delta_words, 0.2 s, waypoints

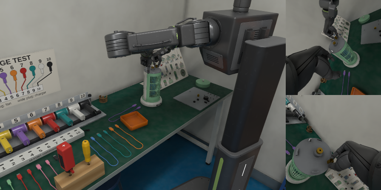R 101 525 1381, -2 100 -1, -84 -1 55, 4, tips 10 26 105, 14 48 106, 6 37 64, -8 35 56, -18 34 50. L 43 486 1198, 1 100 1, -1 1 -100, 23, tips 13 -15 104, 13 -64 105, 6 -37 62, -8 -33 55, -18 -33 50. Base. Camera 1582, 1 48 88, 100 -2 0

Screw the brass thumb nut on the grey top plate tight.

R right 0 close 4t504500500i499501500r500500500l500500499 L right 0 tipaway 0 open 1t500500500i500500500m500500500r500500500l500500499 B500500500
